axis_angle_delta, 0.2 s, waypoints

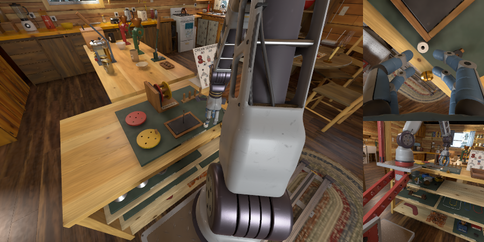R 619 -275 897, 0 0 -100, 76 -65 0, 35, tips 18 -26 146, 18 25 146, -18 25 146, -18 -25 146. Base. Head -34 44. Camera 280 144 1384, 59 -40 -70, -56 -83 0

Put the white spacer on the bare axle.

position: -0.1 0.1 -2.9; gripper: 3.4; thumb: 0.0 0.1 0.0; index: 0.0 -0.1 0.0; middle: 0.0 -0.1 0.0; ring: 0.0 0.1 0.0
